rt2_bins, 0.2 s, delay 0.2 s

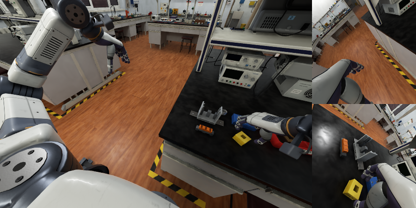R 492 -207 60, 17 -13 -98, 64 77 0, 57, tips 15 10 124, 24 82 125, 6 83 125, -10 40 66, -22 39 60. L 467 392 242, 0 0 -100, -100 0 0, 96, tips 15 12 123, 21 -106 124, 4 -106 125, -13 -107 122, -28 -104 102. Base. Camera 123 36 448, 64 32 -70, 44 -90 0

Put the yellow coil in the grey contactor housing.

0 128 128 125 128 128 129 102 128 128 128 128 128 128 128 128 128 128 128 128 128 128 128 128 128 128 128 128 128 0 128 128 128 128 128 128 128 128 128 128 128 128 128 128 128 128 128 128
